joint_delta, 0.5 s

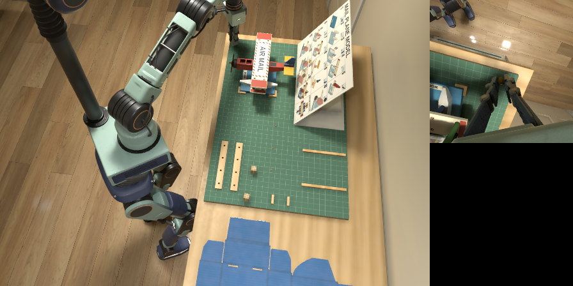R joints -22 55 20 66 -20 61 46, 571 333 912, 2 -1 -100, 5 100 -1, 15. Torso joints 378. Base. Camera -35 -756 2176, 21 45 -87, 90 -44 -1

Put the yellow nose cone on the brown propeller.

R300366358772222394653490 B500500500
